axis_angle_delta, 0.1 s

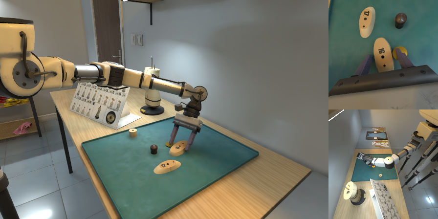R 719 -28 25, -55 -17 -82, -29 96 0, 68. Base. Camera 280 -532 447, 54 76 -37, 82 -57 2

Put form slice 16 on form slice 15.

position: 0.0 -0.3 -0.1; rotation: 0.29 -0.96 0.00 17.8
base: 0.0 0.0 0.0
